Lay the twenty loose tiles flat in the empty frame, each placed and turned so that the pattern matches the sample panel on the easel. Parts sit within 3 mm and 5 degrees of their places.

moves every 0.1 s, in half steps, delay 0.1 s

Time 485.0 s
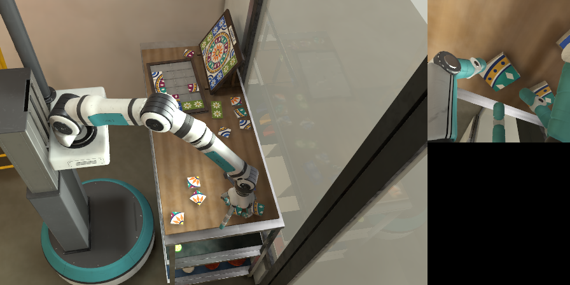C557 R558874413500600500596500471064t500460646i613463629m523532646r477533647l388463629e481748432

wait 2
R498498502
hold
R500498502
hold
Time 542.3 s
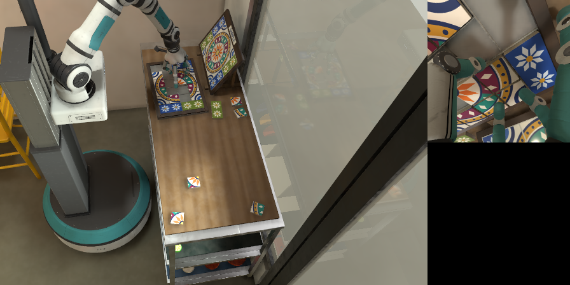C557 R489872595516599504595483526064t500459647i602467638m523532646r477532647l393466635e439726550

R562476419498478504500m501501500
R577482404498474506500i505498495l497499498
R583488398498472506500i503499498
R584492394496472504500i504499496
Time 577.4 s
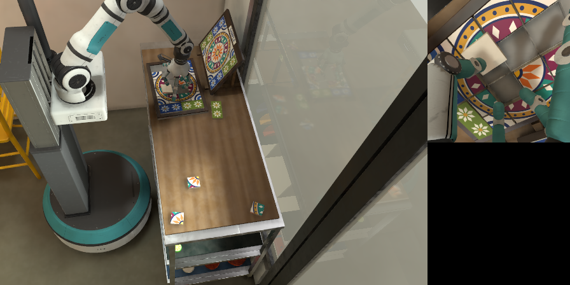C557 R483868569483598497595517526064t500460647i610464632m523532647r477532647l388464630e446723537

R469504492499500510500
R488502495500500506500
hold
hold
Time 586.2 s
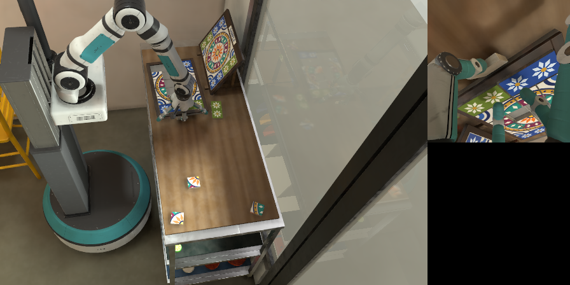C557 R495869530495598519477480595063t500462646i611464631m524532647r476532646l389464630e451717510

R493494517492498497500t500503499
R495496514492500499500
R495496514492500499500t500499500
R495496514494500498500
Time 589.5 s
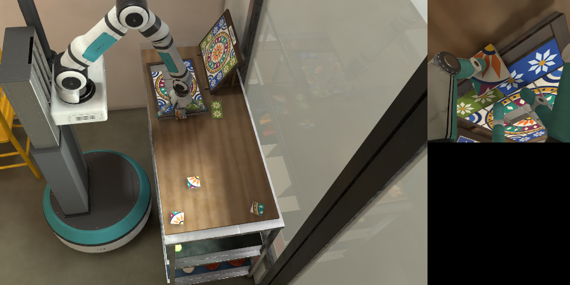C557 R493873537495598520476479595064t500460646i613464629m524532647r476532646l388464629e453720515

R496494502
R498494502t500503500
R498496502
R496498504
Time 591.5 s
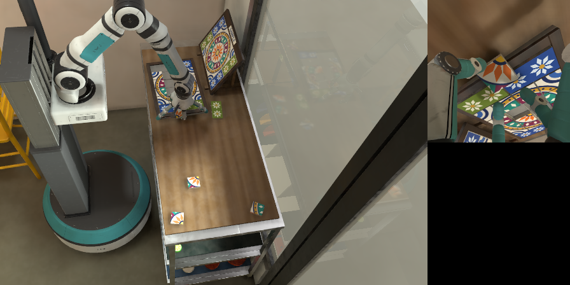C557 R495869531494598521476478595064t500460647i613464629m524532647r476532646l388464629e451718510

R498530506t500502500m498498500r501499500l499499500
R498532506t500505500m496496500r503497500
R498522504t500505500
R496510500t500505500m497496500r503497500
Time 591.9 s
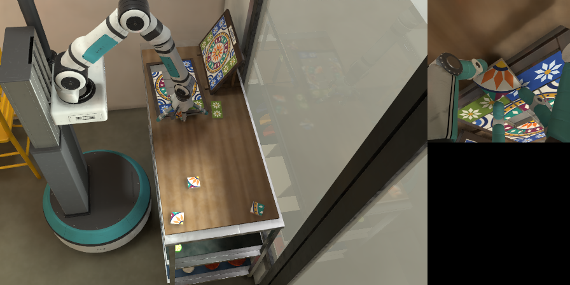C557 R495875532494598521476478595057t500464647i613464629m521529647r478530646l387463629e455722512

Rt500501500m499499500r500499500
R498498498t500503498i496501504m499497498r501498499l503501502
Ri494502505l504502504
R500498498t500505499m498496499r502497499l506502505
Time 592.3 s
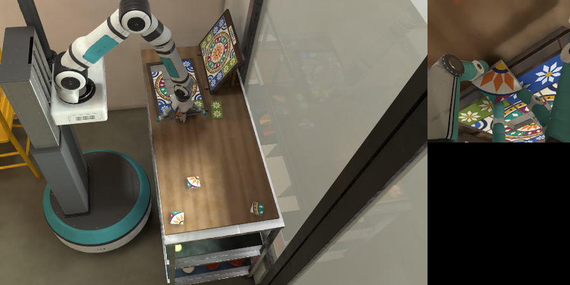C557 R494876532494598521476478595054t500465646i610465632m520528646r479529646l390464631e455722512

R500490496t500505499i495501504l506502505
R500482496i494502505
R500480496i494502505l505502504
R498480498500502500500i496501503l505502503
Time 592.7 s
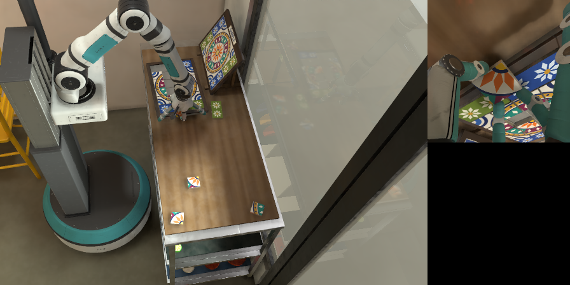C557 R495873532495598521476479595054t500465647i603467638m520528647r480529646l395466636e454720511

R499478508500512500500
R500476522500526500500i501500499l503501502
R499480538498546500500i500500499
R498482550496562500500
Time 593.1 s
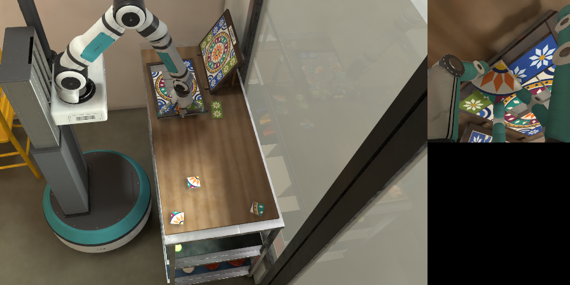C557 R495869536499598521495479598054t500465647i602467638m520528647r480529646l400468639e450717513

R498488554498566500500i498501501
R500492552498562500500
R500496548498560500500
R501498544498556500500
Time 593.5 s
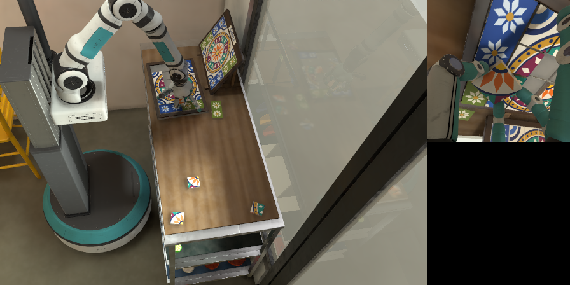C557 R495867548507598517540482590054t500465647i600468639m520528647r480529646l400468639e446715521

R499498540500550500500
R499498540500548502500
R501500540500548502500
R501502538500550502500
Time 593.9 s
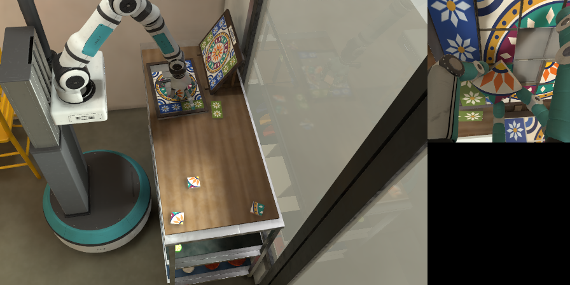C557 R495868557512599512569483570054t500465647i600468639m520528647r480529646l400468639e444716527

R499504538500550502500
R499506540498550502500
R501512540498550502500
R501516538500548502500
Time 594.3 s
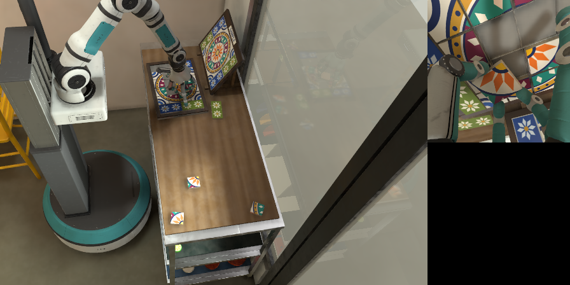C557 R496870566514599506590485540054t500465647i600468639m520528647r480529646l400468639e444719534

R498518526500536500500
R499512514500520500500
R498506504502508500500
hold
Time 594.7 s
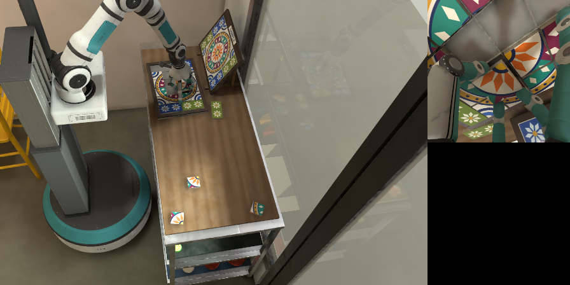C557 R496873570514599504596485524054t500465647i600468639m520528647r480529646l400468639e445722538

hold
hold
R500504496
R500510496502500500500t500503499m499497499r500498500
R498512496t500501500m500499500r500499500
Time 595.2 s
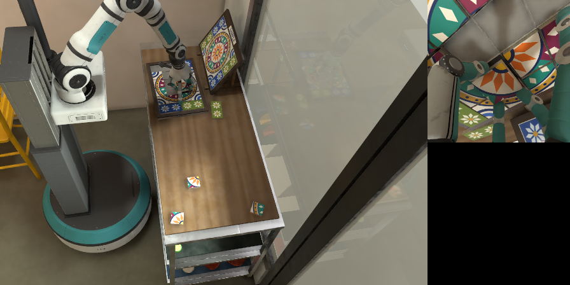C557 R496873570514599504596485524054t500465647i600468639m520528647r480529646l400468639e445723538

R498510498t500499500m500501500r500501500
R498506498
Rt500499500m501501500r499501500
Rt500499500m501501500r499501500
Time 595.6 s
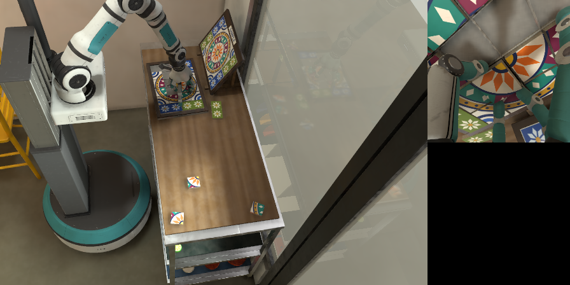C557 R496876569514599505596485524056t500464647i600468639m520529647r479529646l400468639e447724538

Rt500497500m502503500r498503500
Rt500497500m502503500r498502500
Rr499501500
Rm501501500
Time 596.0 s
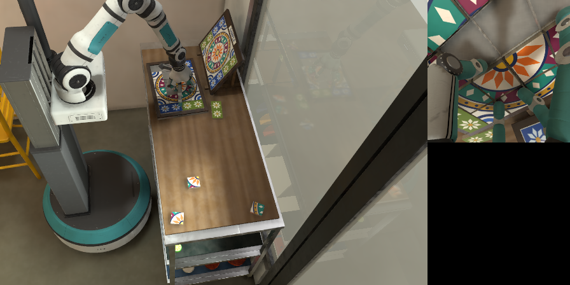C557 R496876569514599505596485524063t500461647i600468639m523532647r477532646l400468639e447724539

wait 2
R498492498
R498484498l501500501
R500476498i502499498m501501500l498499499
R500470498i508497495l493498495
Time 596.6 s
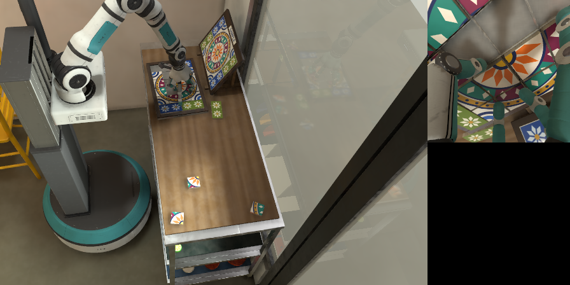C557 R496873569514599505596485524063t500461647i600468639m523532647r477532646l400467639e445722538

R500470498i510496493m501500500r499501500l491497493
R498476498i508497494l491497493
R498488498i505498496l493498494
R498494498i503499497
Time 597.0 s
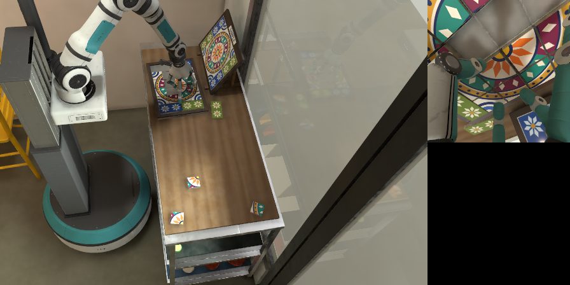C557 R496869569514599505596485524064t500461647i610464632m524532647r477532646l389464631e443720536

Rl498499498
Rl497499497
B500499500
Rl499499499 B500493500
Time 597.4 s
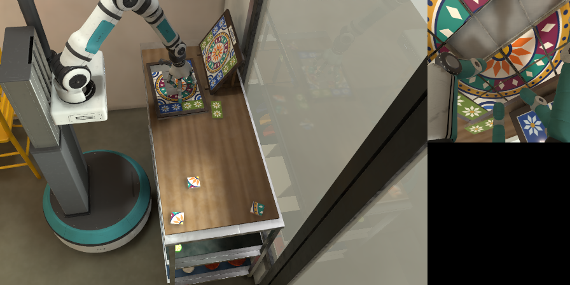C557 R496869569514599505596485524064t500461647i612463630m524532647r477533646l388464630e443719536

Rl499499498 B500482500
B500468500
B500456499
Rl498500498 B500446499
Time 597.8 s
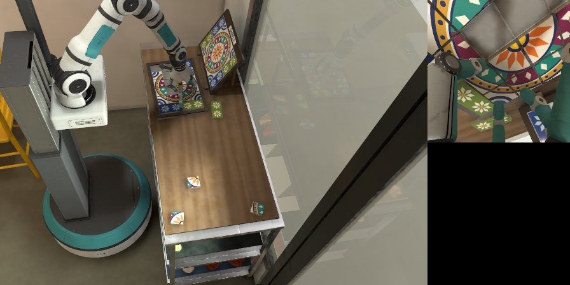C557 R498869557514599505596485523064t500461647i612463629m524532647r477533646l390464632e445719523

Rl498500498 B501440500
B501436500
Rl498499498 B500436499
Rl498499498 B500439499
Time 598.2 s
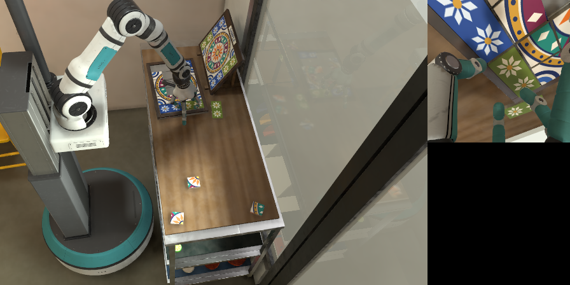C557 R503869531514599505596485523064t500461647i612463629m524532647r477533646l392465634e450719497

R498498500 B500445499
B500454500
B500465500
B500478500
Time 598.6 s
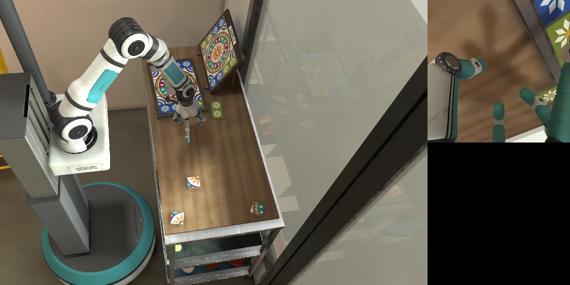C557 R507869511514599505596485523064t500461647i612463629m524532647r476533646l392465634e454720478

B500490500
hold
hold
hold
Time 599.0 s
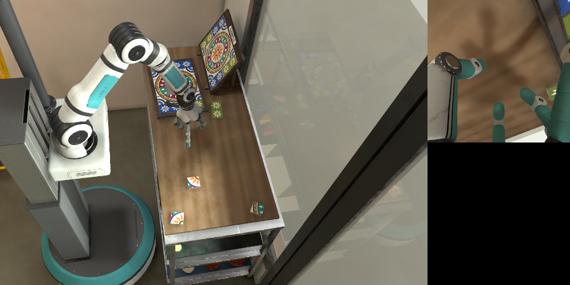C557 R507869509514599505596485523064t500461647i612463629m524532647r476533646l392465634e455720475

hold
hold
R499496486500508500500
R500494472500520502500
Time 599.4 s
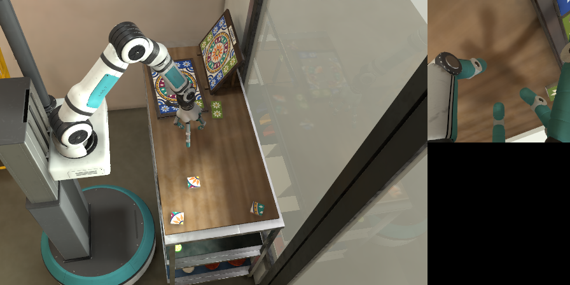C557 R508868508514599505597485521064t500461647i612463629m524532647r476533646l392465634e455719475

R502492446500536504500
R504490423498550504500
R509488405498564506500
R508488393500574506500
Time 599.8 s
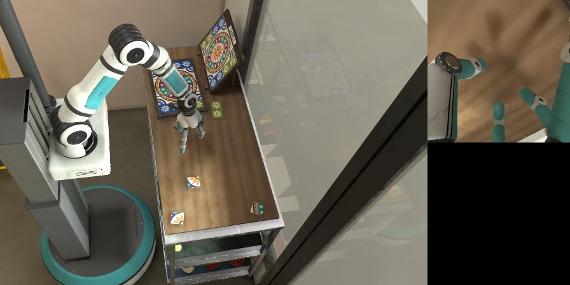C557 R509867493511599500598489486064t500461647i612463629m524532647r476533646l392465634e456717468

R507492387502578506500
R507496387502578506500
R507500387502576506500
R507502387502576506500
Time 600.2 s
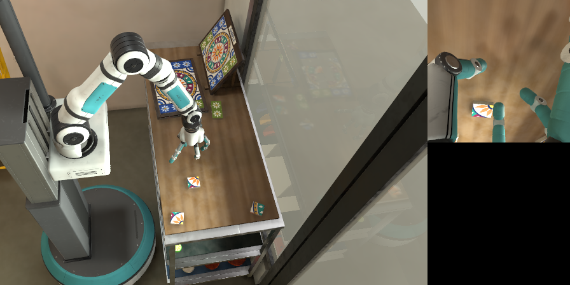C557 R511866469506600497575494435064t500461647i612463629m524532647r476533646l392465634e458715456

R508508389504576506500
R508516393504574506500
R505522407504562504500
R504524427502548502500
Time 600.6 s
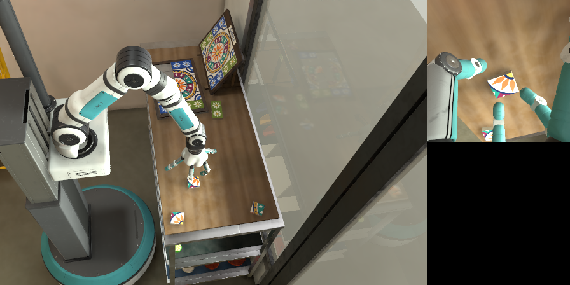C557 R513869447500600500532500405064t500461647i612463629m524532647r476533646l392465634e463718444

R501522456500530500500
R500518478500516500500
R499510492
hold
